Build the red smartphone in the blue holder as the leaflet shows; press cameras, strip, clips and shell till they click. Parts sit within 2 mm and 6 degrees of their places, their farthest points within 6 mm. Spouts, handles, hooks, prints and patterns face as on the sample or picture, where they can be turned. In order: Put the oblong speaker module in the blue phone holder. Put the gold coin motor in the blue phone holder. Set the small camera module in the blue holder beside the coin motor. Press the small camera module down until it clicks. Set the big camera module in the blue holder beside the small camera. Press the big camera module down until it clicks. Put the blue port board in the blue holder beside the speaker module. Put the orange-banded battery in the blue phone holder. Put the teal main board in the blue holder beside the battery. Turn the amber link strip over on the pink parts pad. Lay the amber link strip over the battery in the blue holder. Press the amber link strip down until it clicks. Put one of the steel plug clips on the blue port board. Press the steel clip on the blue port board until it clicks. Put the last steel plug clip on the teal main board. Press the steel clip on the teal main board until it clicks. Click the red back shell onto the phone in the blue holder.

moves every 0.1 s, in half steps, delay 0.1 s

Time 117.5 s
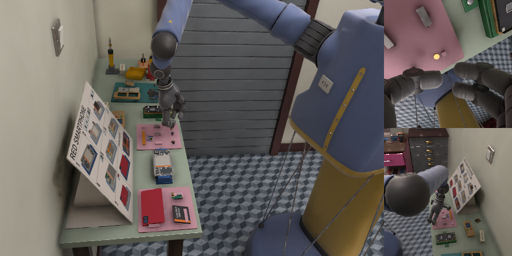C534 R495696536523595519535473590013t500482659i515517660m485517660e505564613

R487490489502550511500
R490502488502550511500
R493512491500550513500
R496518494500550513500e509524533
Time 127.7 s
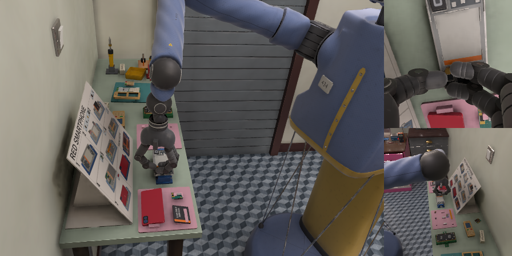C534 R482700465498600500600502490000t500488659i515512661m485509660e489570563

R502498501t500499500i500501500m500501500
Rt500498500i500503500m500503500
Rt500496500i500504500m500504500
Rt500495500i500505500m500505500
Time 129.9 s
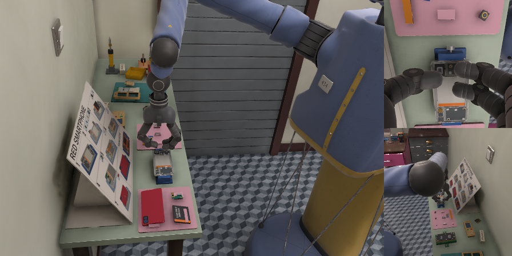C534 R483694490504600500600496507013t500482658i515517660m485517660e494568589

R501520509501490496500
R502512501e497506497
hold
hold
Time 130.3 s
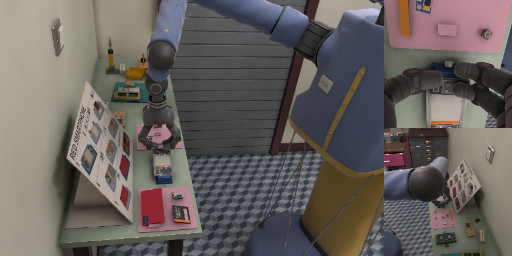C534 R483699494507600501599493514013t500482658i515517660m485517660e494570591

hold
hold
R501498496
R502498494
R502498494
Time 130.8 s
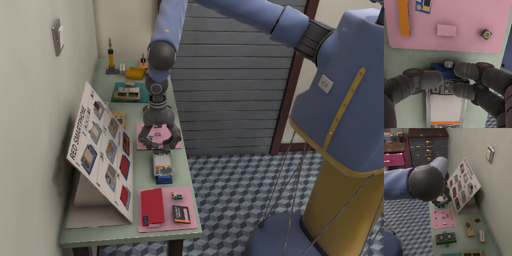C534 R483699494507600501599493514013t500482658i515517660m485517660e494570591

R502496494
R504496495
R504498495
hold
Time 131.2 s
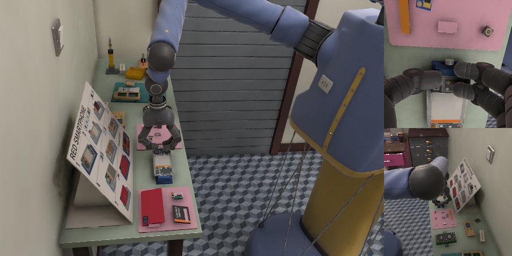C534 R483699493507600501599493514013t500482658i515517660m485517660e494570590

hold
R503496499
hold
hold
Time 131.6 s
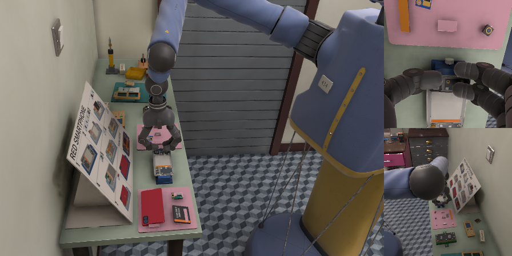C534 R483699493507600501599493514013t500482658i515517660m485517660e494570590

hold
R503486499
R503476503500502500500
R509470522500510500500
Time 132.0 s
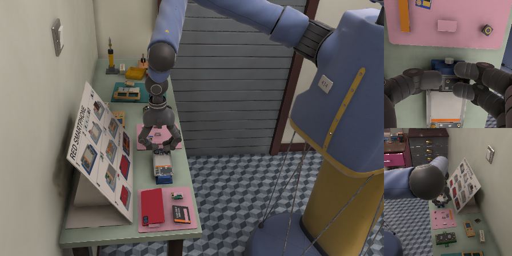C534 R483698493507600501599493514013t500482658i515517660m485517660e494570590

R514472543499520502500
R520480569501534503500e526500580
R526492586503542503500e531508590
R528498591502546505500e536518600
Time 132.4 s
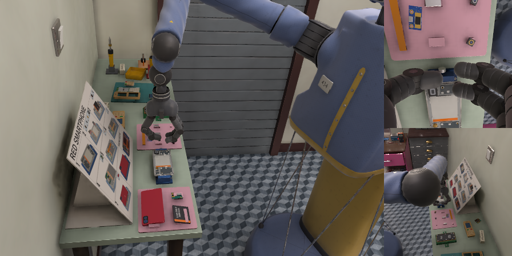C534 R486693501506600500600494499013t500482658i515517660m485517660e498568601

R527504589501548504500e539524597
R523514572501548504500
R517524553503546503500
R509528527503538503500
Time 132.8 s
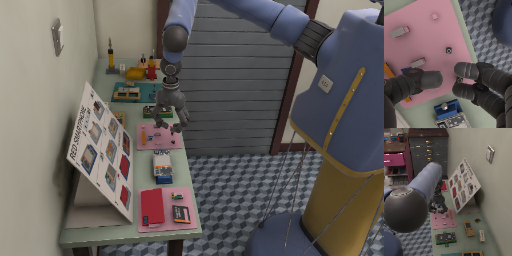C534 R491695520502600498594498465013t500482658i515517660m485517660e506572621

R504524506501526503500
R503514499499514502500
hold
hold
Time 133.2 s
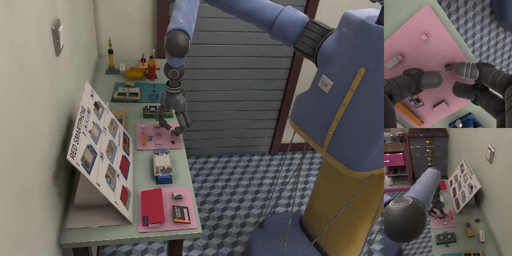C534 R492700523500600499584500446013t500482658i515517660m485517660e506577624

hold
R503502497
R501508496502498501500
R501512496
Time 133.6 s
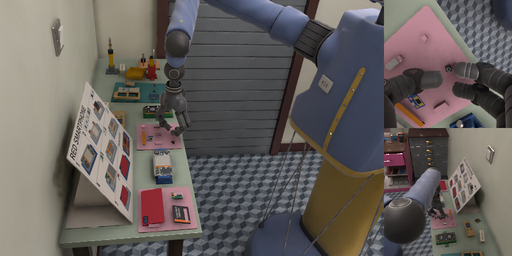C534 R492700524499600499584500445013t500482658i515517660m485517660e506577624

R501512496500498500500
hold
R503500499
hold
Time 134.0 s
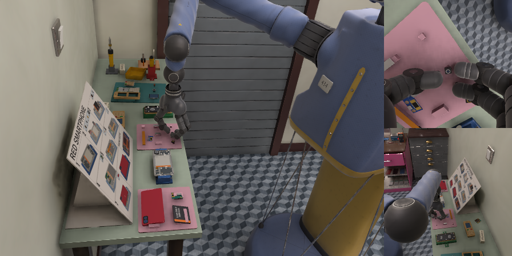C534 R491703523500600499585500447013t500482658i515517660m485517660e505578623

hold
Rt500505500i500495500m500495500
hold
Ri500495500m500495500
Rt500504500i500495500m500495500
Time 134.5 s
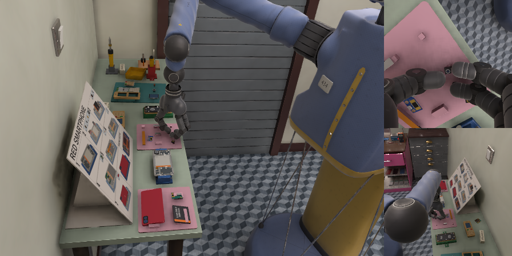C534 R491703523500600499585500447006t500485658i515514660m485514660e505578623

Ri500495500m500495500
Rt500501500i500498500m500495500
Rt500500499i500498498m500500499
Rm500501499
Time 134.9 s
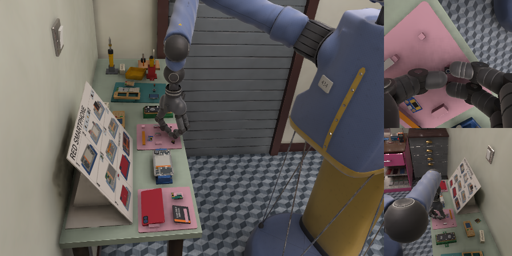C534 R491703523500600499585500447000t500487659i515511661m485508660e505578623

Rt500503499i500496498m500499499
Rt500503499
hold
R503490499
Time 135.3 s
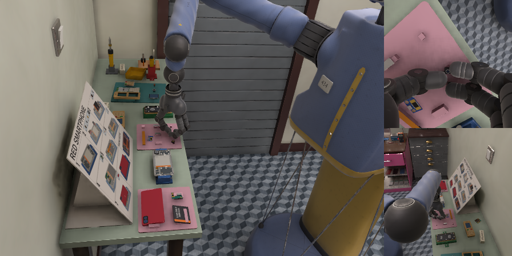C534 R491703523500600499585500447000t500487659i515511661m485507659e505578623

R503478499e506488502
R501464492500498500500
R500452477500494500500
R497456450502488501500
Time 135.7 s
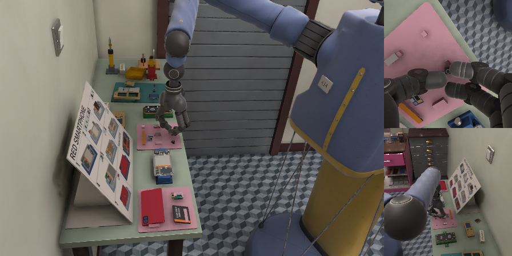C534 R491698522500600499585500448000t500487659i515511661m485507659e506575622

R492470418502482501500e468472424
R486484393500478500500e460476400
R486492382500476500500e458484387
R486496382500476500500e462492388
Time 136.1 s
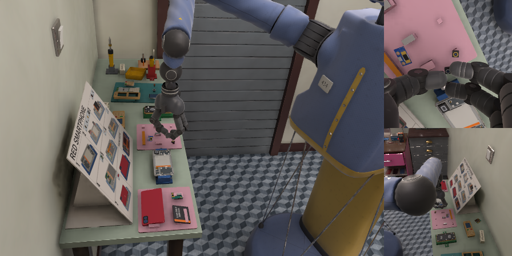C534 R489693503500600500592500460000t500487659i515511661m485507659e500569607

R486498380498474499500e468494384
R486496382497474501500
R488498387499476502500
R489502402499476502500
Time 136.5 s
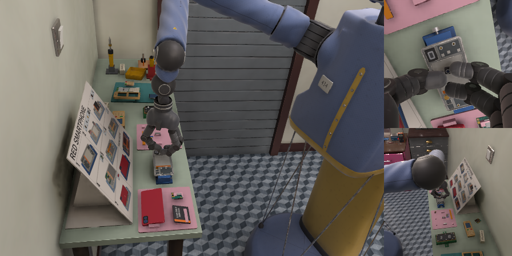C534 R485693478500600500598500478000t500487659i515511661m485507659e493566581

R492506418497476501500e489506424
R495514445497480501500e493508449
R498520471497486501500
R502516490499492502500
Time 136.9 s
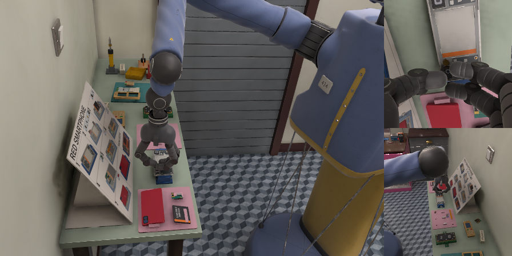C534 R483696462500600500600500494000t500487659i515511661m485507659e490567563

R501506498
hold
hold
hold
R503498499
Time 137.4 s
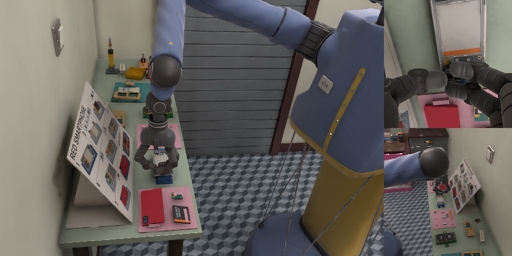C534 R483698462500600499600500496000t500487659i515511661m485507659e490568561

R503500497
R501504496500498500500
R501504496
R503504499
hold
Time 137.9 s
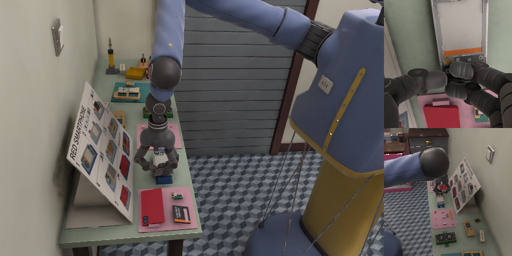C534 R482699461500600499600500497000t500487659i515511661m485507659e490569561

R502502501
R503502499
R503504499
hold
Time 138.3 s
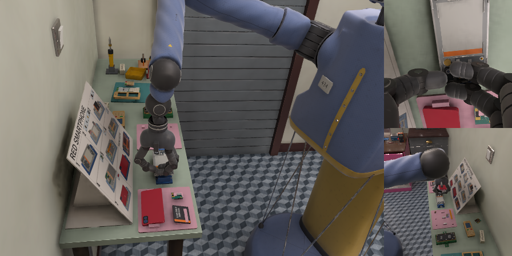C534 R483700462500600499600500497000t500487659i515511661m485507659e489569561

R503496499
hold
hold
hold
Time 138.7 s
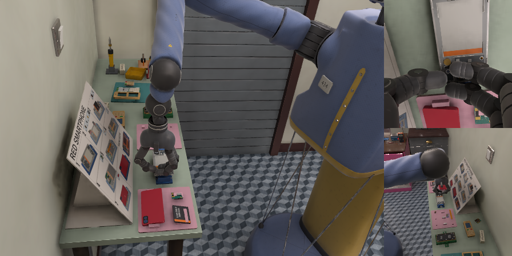C534 R483700461500600499600500497000t500487659i515511661m485507659e489569561

hold
hold
Rt500501499i500498499
Rt500500499i500499500
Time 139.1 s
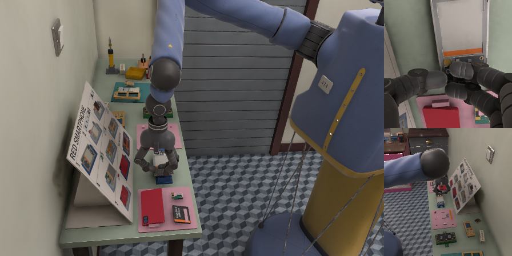C534 R483700461500600499600500497000t500487659i515511661m485507659e489569561

Rt500498500i500502500m500502500
Rt500497500i500503500m500503500
Rt500495500i500505500m500505500
Ri500505499m500508500
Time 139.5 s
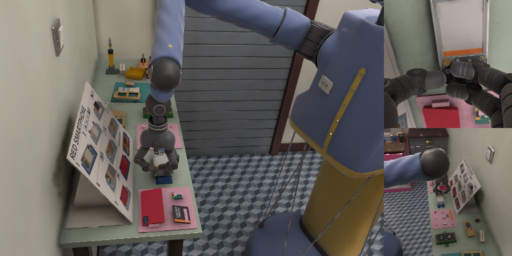C534 R483700461500600499600500497002t500486659i515512661m485508659e489569561

Rm500507501
hold
hold
hold
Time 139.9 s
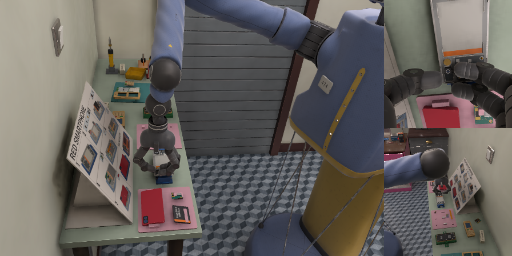C534 R483700461500600499600500497012t500482658i515517660m485516660e489569561

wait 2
R503494499
R504486499501500498500
R508484503499500496500
R511488504499500496500
R513492505500500494500
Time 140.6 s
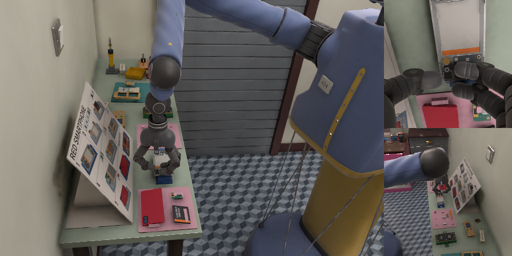C534 R483698462501600499600499497012t500482658i515517660m485516660e490569562

R516494504500500494500
R515498505500500494500
R515502505
R513502505501500498500
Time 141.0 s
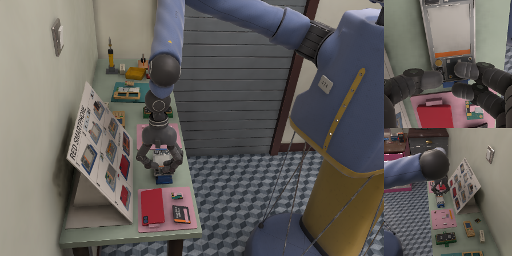C534 R486697463506600499600494497012t500482658i515517660m485516660e490569564

R508500501
hold
hold
hold
R502500501
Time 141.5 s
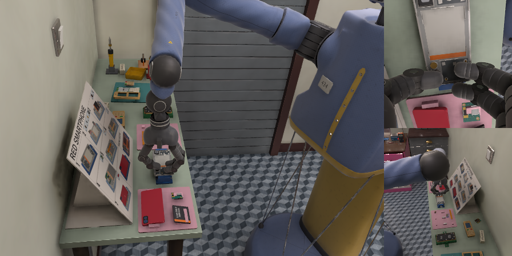C534 R487698463507600499600493497012t500482658i515517660m485516660e489570564

R503504499
R503506499
R503506499
R503510499
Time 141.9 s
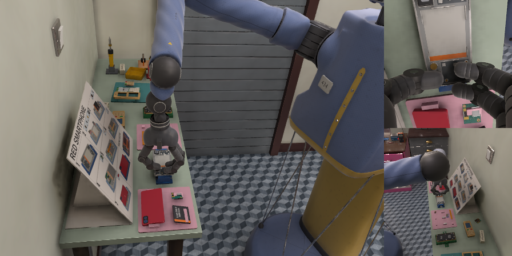C534 R487699463507600499600493497012t500483658i515517660m485516660e489570564

R503512499
R504510499t500498503
R504510499501500498500
hold
